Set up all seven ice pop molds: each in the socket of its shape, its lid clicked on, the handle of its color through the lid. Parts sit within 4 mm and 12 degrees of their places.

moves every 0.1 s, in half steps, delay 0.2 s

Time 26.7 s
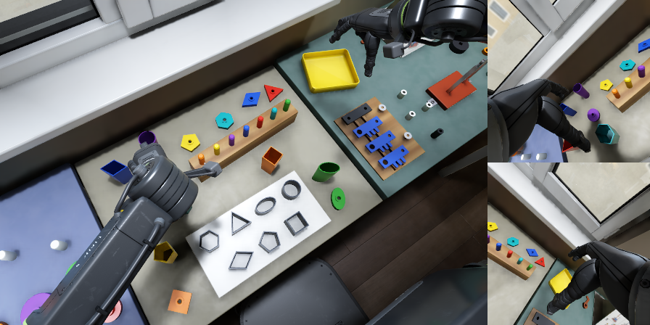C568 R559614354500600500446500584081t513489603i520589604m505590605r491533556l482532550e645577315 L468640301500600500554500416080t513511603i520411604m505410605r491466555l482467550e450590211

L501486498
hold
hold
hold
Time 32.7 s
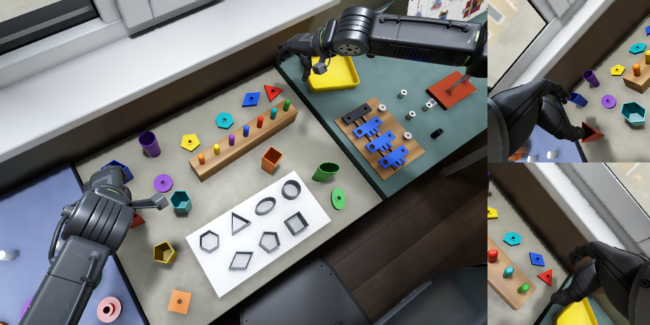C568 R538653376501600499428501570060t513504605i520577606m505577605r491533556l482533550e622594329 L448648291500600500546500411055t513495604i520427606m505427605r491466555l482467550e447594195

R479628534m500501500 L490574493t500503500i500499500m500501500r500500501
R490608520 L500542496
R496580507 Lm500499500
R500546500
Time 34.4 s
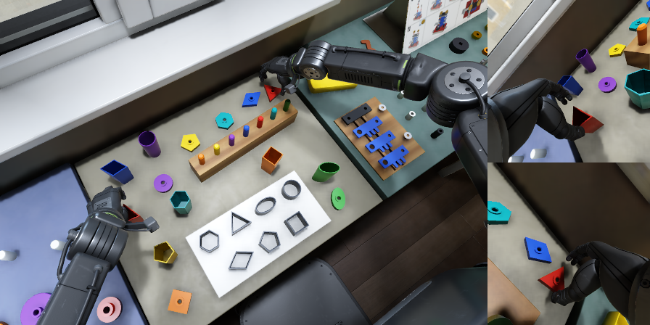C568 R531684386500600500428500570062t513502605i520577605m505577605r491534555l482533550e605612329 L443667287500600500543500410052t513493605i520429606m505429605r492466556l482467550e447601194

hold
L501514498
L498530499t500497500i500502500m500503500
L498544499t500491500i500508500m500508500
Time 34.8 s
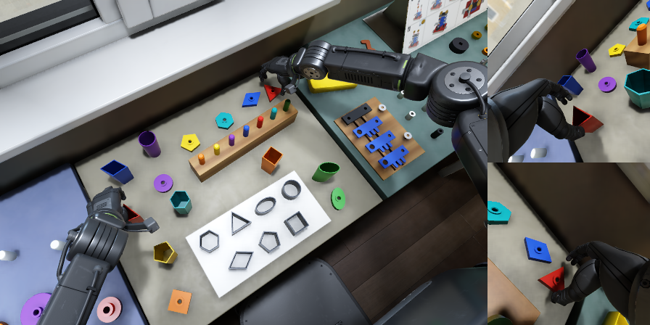C568 R531684386500600500428500570062t513502605i520577605m505577605r491534555l482533550e605612329 L443667287500600500543500410052t513493605i520429606m505429605r492466556l482467550e447601194

L499546497t500488500i500511500m500512500
L501534498t500488500i500511500m500511500
Lt500491499i500504499m500505499r500500499
Lt502477493i499510497m500509496r500500497l500500498
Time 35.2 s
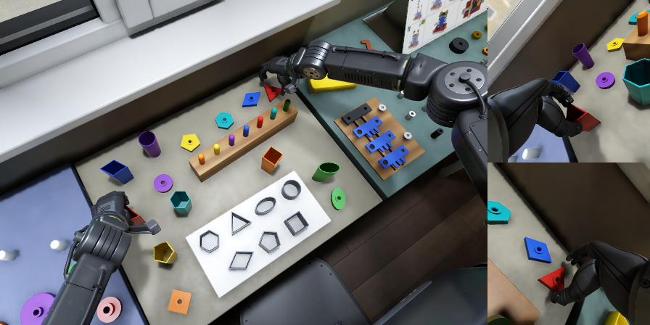C568 R531684386500600500428500570062t513502605i520577605m505577605r491534555l482533550e605612329 L442673287500600500543500410035t513485605i520437606m505437605r492466556l482467550e446603195

Lt504464485i498517495m500515493
Lt504462482i498519494m499518492l501500498
Lt504463482i497522493m499520492r500500498l501499498
Lt504465484r500500498
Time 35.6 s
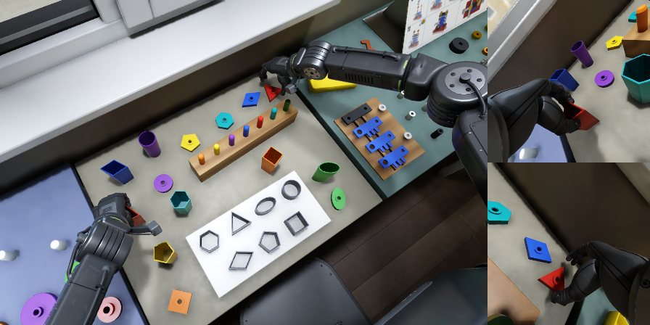C568 R531684386500600500428500570062t513502605i520577605m505577605r491534555l482533550e605612329 L442675287500600500543500410027t513479604i521439605m505440604r492466553l482467548e446604195

Lt504468486i497519495m501517494r500500498l500500498
Lt503473489i498516496m502513496r500500498l500500498
L501498498t502478492i498513497m502510497r500500498
L504484497t501483495i498511498m501508498r500500498l500500498
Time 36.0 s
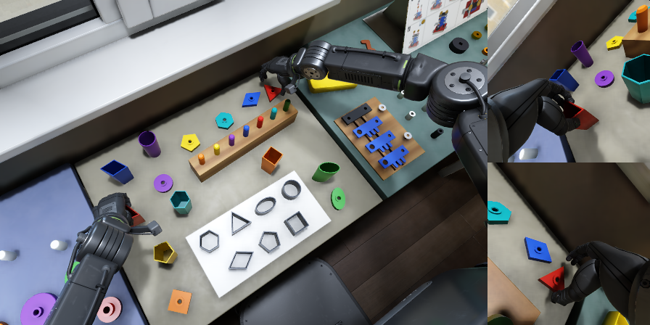C568 R531684386500600500428500570062t513502605i520577605m505577605r491534555l482533550e605612329 L442675287500600500543500410025t513478604i521439605m503442604r492466551l482466546e446604195

Re496504500 L505464498t501487497i497509499m501506498r500499498e501482498
L516430499500498500500t501490498i498507499m501505499l500499498e501472494
L530402497t501492498i498506499m501504499e502462487
L562392497500496500500t501493498i499505499m501503499r500499499
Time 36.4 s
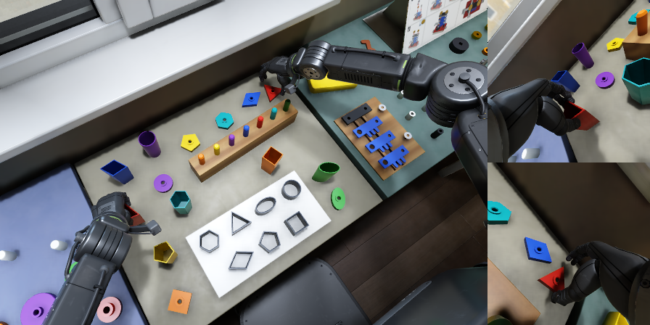C568 R531684386500600500428500570062t513502605i520577605m505577605r491534555l482533550e605612329 L443672287500600500543500410027t513480604i521439606m504441605r492466549l482466544e446603195

L589398495500496500500t501489498i498506499m501504499
L615422496500494500500t501483495i498509498m500507497
L631444495500494500500t502477493i498512497m500510496r500499499
L640460495500492500500i498513497m500511496e504472555
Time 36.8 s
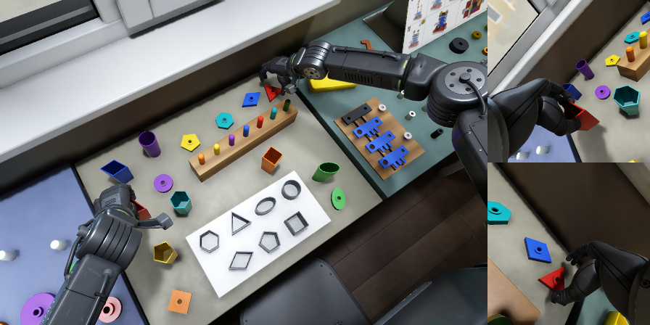C568 R531684386500600500428500570062t513502605i520577605m505577605r491534555l482533550e605612329 L452656287500600500545500411028t513480604i521439606m505441605r492465548l482465543e447597193

L645468495498492499500t502476492i498514496m501512496
L648472494498492499500e510458585
L648476494498494499500t502477493i497513497m500511496e523438603
L646490493500494500500t501479493i497512497m500510496e540418618
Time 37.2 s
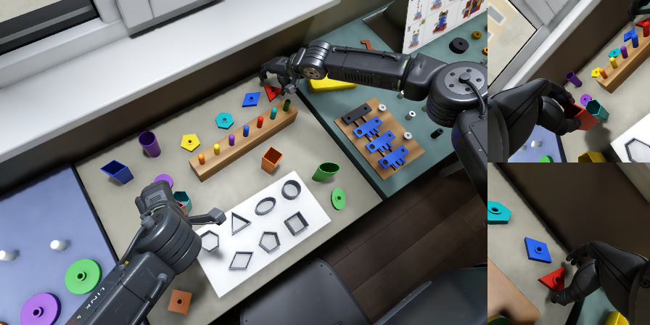C568 R531684386500600500428500570062t513502605i520577605m505577605r491534555l482533550e605612329 L474649286500600500549500413026t513479604i522440605m505442605r492464547l482465543e447593199

L639510493500494500500t501481494i497511498m500509497e558412631
L616548495500494500500t501483495i498510498m501508497e566426633
L587578496t501484496m501507498e561464621
L551584496498496499500t501486496i498509498e544502593
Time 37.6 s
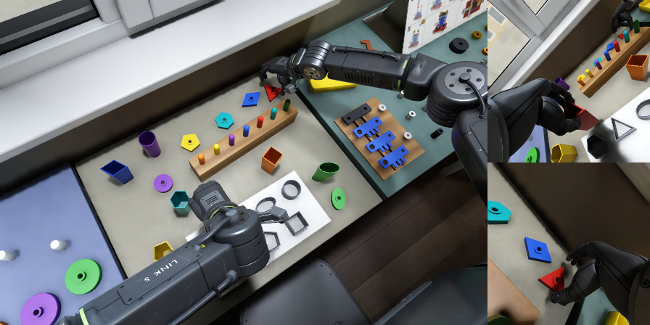C568 R531684386500600500428500570062t513502605i520577605m505577605r491534555l482533550e605612329 L497648286500600500552501415026t513479604i521439605m504442605r492464547l482465543e452582217

L525570494t501486497m501506498e521524557
L509542495t501487497i498508498
Lt501486497
Lt501485496i498509498m500507498
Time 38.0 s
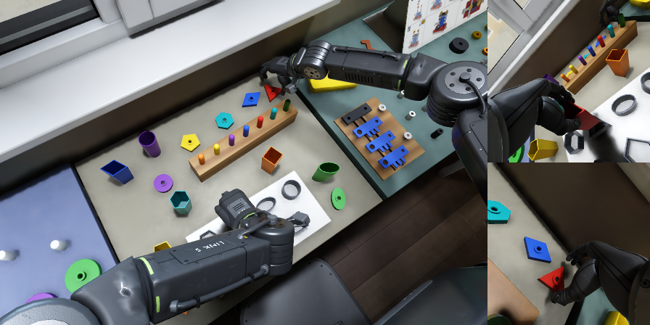C568 R532684386500600500428500570062t513502605i520577605m505577605r491534555l482533550e605612329 L506661285500600500554500416027t513480604i521439605m505442605r492464547l482465543e460579233

Lt501484496
L501500498t501483495
Lm500508497
R501504498 L499506497t501482495i498510498
R499516497 L498518495
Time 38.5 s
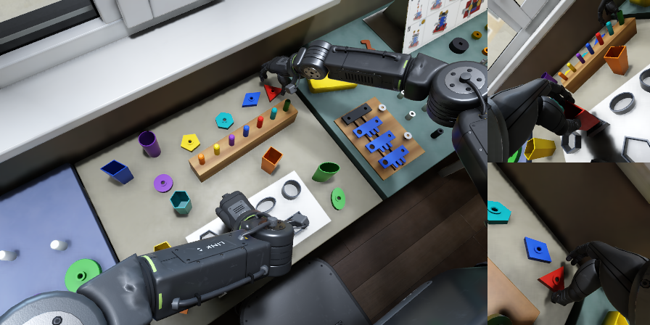C568 R532684386500600500428500570062t513502605i520577605m505577605r491534555l482533550e605612329 L506662285500600500554500416027t513480604i521439605m504442605r492464547l482465543e460580235

R498528499 L498532495503498499500t501482495
R498536499 L498544495
R499534497 L499544497
R501526498 L501536498500500500500e504524515
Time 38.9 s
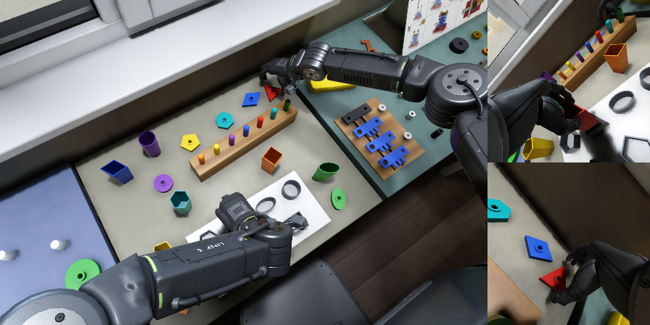C568 R531686386500600500428500570062t513502605i520577605m505577605r491534555l482533550e605614329 L506665285500600500554500416026t513480604i521439605m504442605r492464547l482465543e460582235

R502516496e488508497 L501524498
L501512498
hold
hold
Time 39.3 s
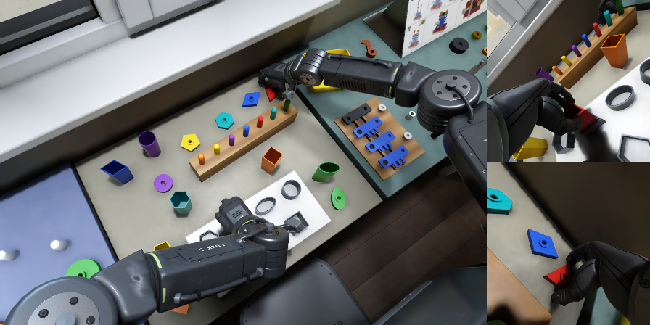C568 R531691387500600500428500570062t513502605i520577605m505577605r491534555l482533550e603617328 L505671285500600500555500416026t513480604i521439605m504442605r492464547l482465543e460587237

hold
Rt500501500i500497500m500497500 Lt501483496
Rt500507500i500492500m500492500 Lt500490498i498505499m501503499r500501501l500500501
Rt500511500i500488500m500488500 Lt500503500i499496500m501493500r500501503l501501505
R502500496i500488500m500488500 Lt499512500i500490500m501487500r500502507l500502504
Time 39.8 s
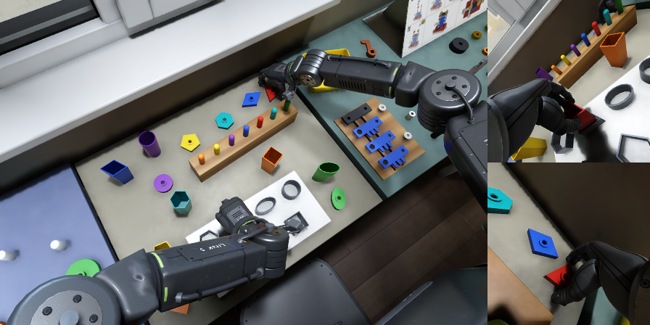C568 R531691387500600501428499570061t513502605i520575605m505577605r491534555l482533550e602617328 L506671285500600500555500416026t513480604i521440605m504442605r492464547l482465543e460587238

Rt500510500i500495500m500490500 Lt499513500i499489500m501487500r500501505l501502506
Rt500509500i500495500m500495500 Lt500512500i499490500m501488500
Rt500505499 Lt500505500i498494499m501492500r500500502l500500503
Rt502522496i499488498m500491497r500500498l501500498
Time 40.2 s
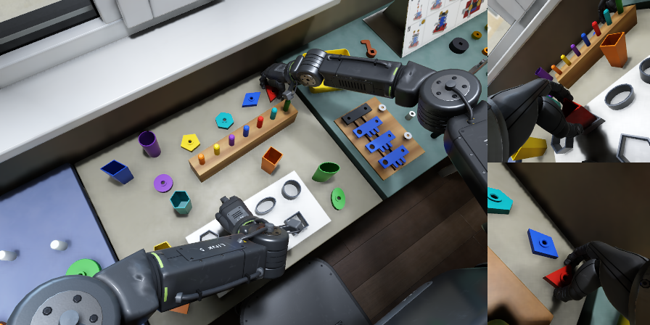C568 R531691387500600500428500570043t513510605i520565605m505564605r491534555l482533550e602617328 L505672285500600500555500416048t512490604i521429605m505430605r492466553l482467548e460587238

Rt503536489i498481495m500483494 Lr500500502
Rt504540485i498478493m500480492r500500498 Li499500500
Rt504541484i497476493m499478492r500500498l500500498 Lm501501501
Rt504539485r500500498 Li499501501
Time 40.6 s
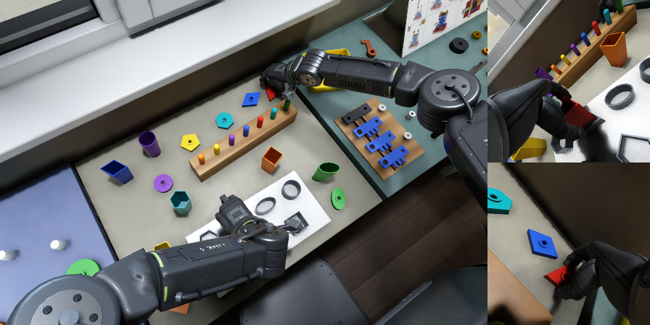C568 R531691387500600500428500570037t513513604i520563605m505563605r492534554l482533548e602616328 L505672285500600500555500416056t512493604i520426605m505424605r492466555l482467550e460587238

Rt503535488i497479494m500480493r500500498l500500498 Li499502501m500502501
Rt502529491i497482496m502485495r500500498l501500498 Lm500503500
Rt501522495i498487497m502490497r500500498 Li500502500
Rt501515497i497490498m501493498r500500498l500501498 Lm500503500
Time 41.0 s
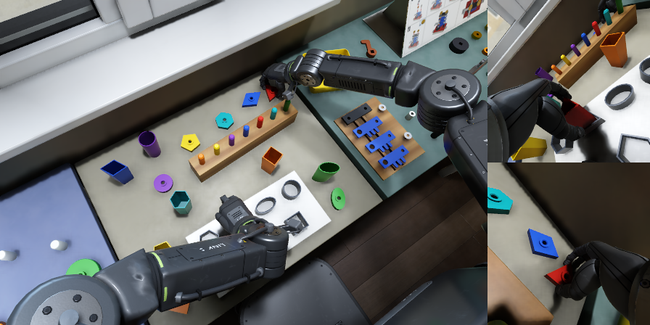C568 R531691387500600500428500570035t513514604i521562605m503561605r492534551l482533547e602616329 L505672285500600500555500416054t512493604i519427605m506426606r492466555l482467550e460587238

Rt501511499i498492499m501495499r500500498 L501496498m500502500
Rt501509499i498493499m501496499r500501498l500500498 L501482498
Rt501508499i498494499m501497499l500501498 L498462499m500501499
Rt501514498i498492499m501495499l500501499 L484430506i501500500m500500499
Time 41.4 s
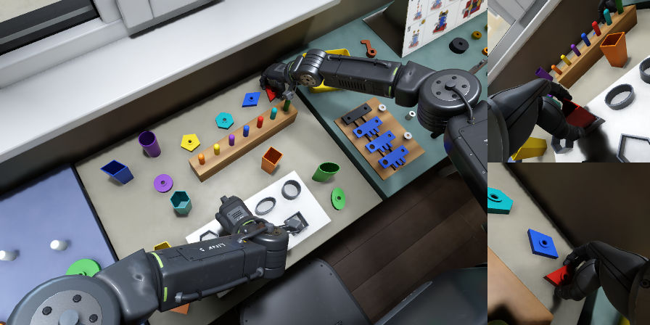C568 R531691387500600500428500570037t512512605i521562605m504561605r492534549l482534544e602616328 L505671285500600500555500416052t512493604i519428605m505429606r492466555l482467550e460587238

Rt502521496i498489498m501492498r500501499 L464410514500498500500t500497500i501502500m500503500e490438444
Rt503529493i497485496m500488496 L430424528500496500500t500495500m500502500e481450430
R502498496i497484496 L400456540500496500500t501482498i499509500m500509499r500500498l500500498e476474430
R503486495i497483496m500487496r500501499 L376490549500494500500t500499500i500501500m500501500r499500500l501500500e467514435
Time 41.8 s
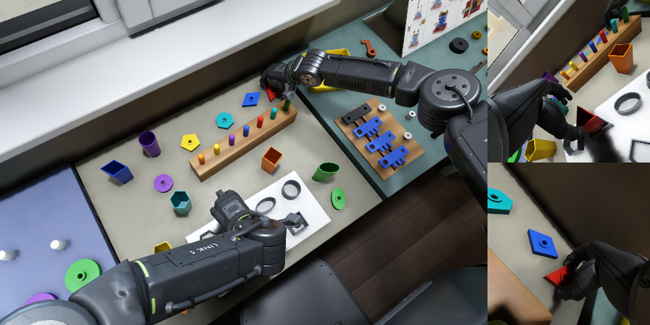C568 R531691387500600500428500570037t513512605i521562605m505561605r492535548l482535543e602616329 L502661286500600500555500417050t512492604i520429605m505430605r492466555l482467550e459581233

R504466491t502526493i497484496 L365508552t501486498i499508499m500507499r500500499l500500499e462550441
R507430486t502525494i498485496m501488496 L361516552502494501500t500507501i500498500m500497501r500500501l500500501e464564451
R510398476500498500500t502522495i498487497m501490497 L359520551501494503500
R510380462500492500500t501520496i498488497m501491497 L360522550501494503500
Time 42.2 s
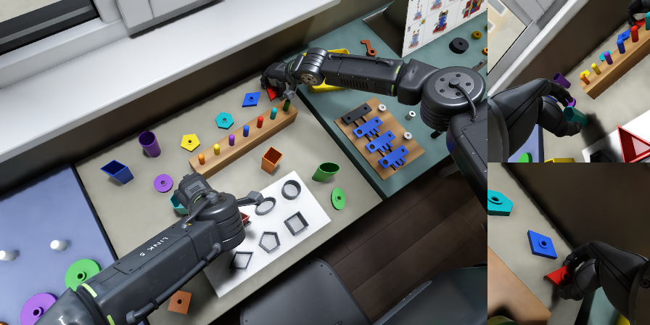C568 R532688386500600500428500570036t513513604i521562605m504561605r492536547l482535543e603615329 L483658294501600500557499418033t513482604i519435605m505436605r492466555l482467549e454580222

R507376445500482500500t501517497i498490498m501492498 L361522552501494503500
R498396428498470499500t501516497i498491498m501493498e547442500 L363522553502494501500
R489420414498460499500t501515498 L362522555502494501500
R481450406498454499500t501514498 L365522552502494501500e503542530
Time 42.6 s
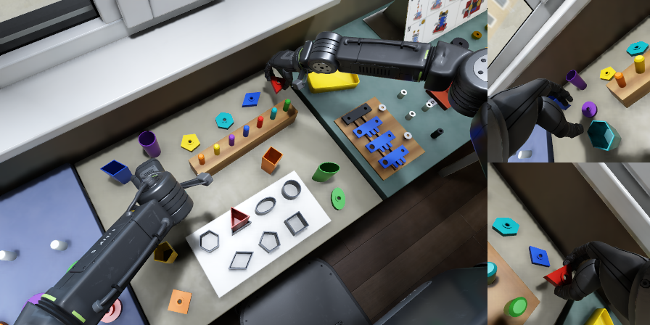C568 R533670380500600501425499566036t513512605i521562605m505561605r492536547l482535543e612605330 L461662303501600500560499420044t513489605i520432605m505432605r492466555l482467550e451588217

R476470404497452501500t501517497i498490498 L371520550501494503500
R475482405497450501500t502520496i498489498m500491497 L396518540
R475488405497450501500t502522496 L423512529501496503500
R475488405500450500500i497488498m500490497 L456506516
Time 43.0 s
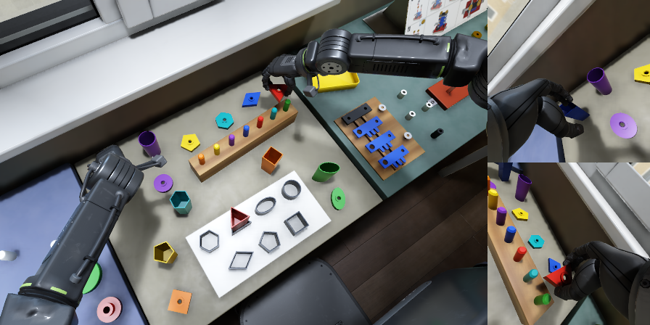C568 R529662366500600500411500546037t513512605i521562605m505561605r492536547l482535543e618599330 L439665312501600499562499422044t513489605i520432605m505432605r492466555l482467550e451593221

R475490405500450500500
R473488405500450500500e488502501 L495500502
R475490405497450501500t502520496m500491497e481502502
R475490405497450501500t501519496i498489497
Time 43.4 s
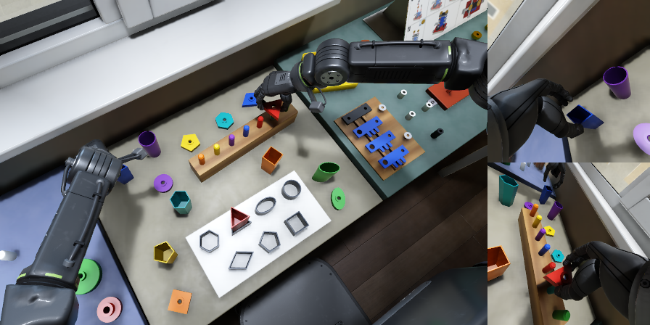C568 R525661351500600501402500520036t513512605i521562606m504561605r492536547l482535543e619599330 L431666315500600500563500423044t513489605i520432605m505432605r492466555l482467550e452597225

R474492407497450501500t501518497m501492498
R474490407500450500500t501517497i498490498
R474490407500450500500t501518497
R476490408500450500500t501520496i498489498m500491497
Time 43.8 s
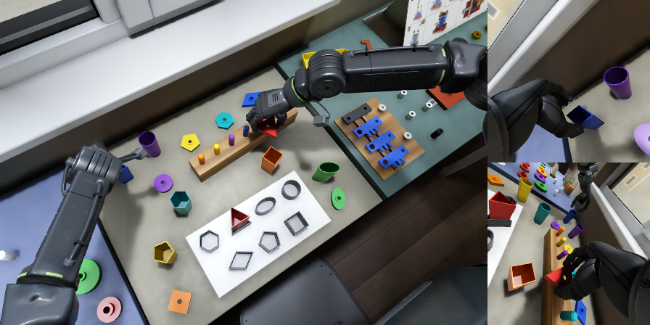C568 R521659336500600500400500492036t513512605i521561605m504560605r492536547l482535543e617599330 L431666315500600500563500423044t513489605i520432605m505432605r492466555l482467550e452596225

R477490406497450501500t501519497
R476490408497450501500
R476490408500450500500t501518497e453504497
R476490408500452500500
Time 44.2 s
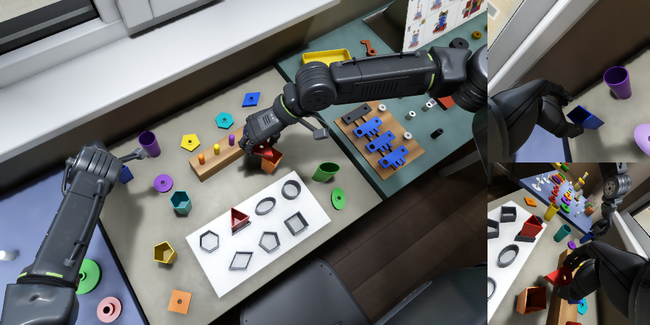C568 R517658322500600500406500465036t513512605i521562606m504560605r492536547l482535543e612601330 L431667315500600500563500423044t513489605i520432605m505432605r492466555l482467550e452596225

R476490408500452500500t501517497i498490498m501493498
R476488408500452500500
R476490408500450500500
R476490408498450499500
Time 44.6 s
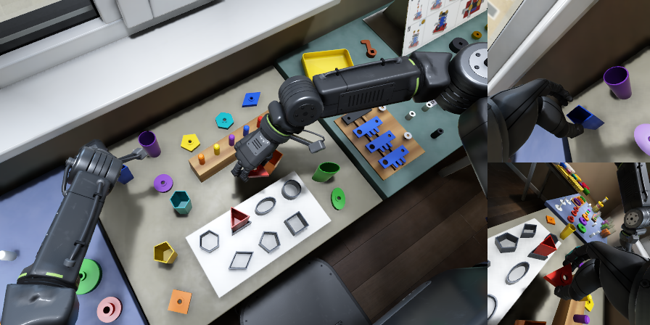C568 R512656307500600501420500441036t513512605i521561606m504560605r492536547l482535543e604602330 L431667315500600500563500423044t513489605i520432605m505432605r492466555l482467550e452597225

R476492408497450501500
R477502411497452501500e429514481
R478514418499456502500
R485530439500468500500
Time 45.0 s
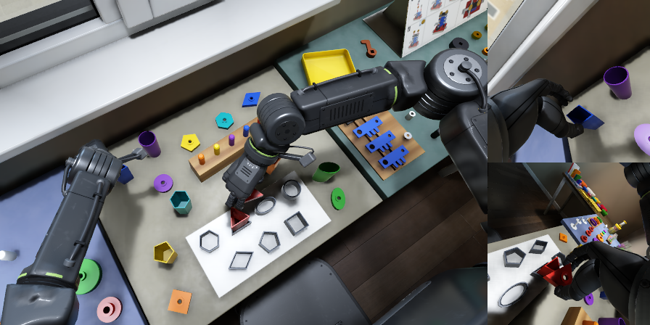C568 R508655292500600500439500421036t513512605i521561606m504560605r492536547l482535543e594604328 L431667315500600500563500423044t513489605i520432605m505432605r492466555l482467550e452597225

R493536463
R501530485
hold
R503506499
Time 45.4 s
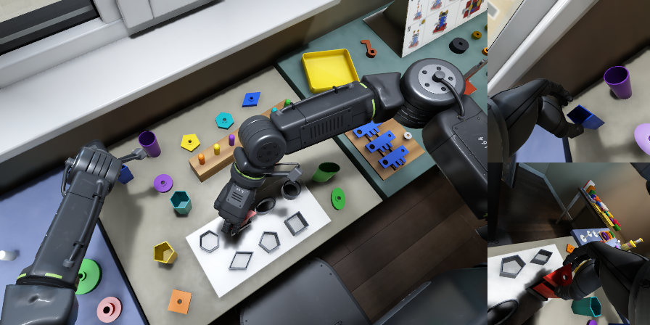C568 R505660283501600500454500411036t513512605i521561606m504560605r492536547l482535543e585606325 L431667315500600500563500423044t513489605i520432605m505432605r492466555l482467550e452597225

hold
hold
hold
hold
hold
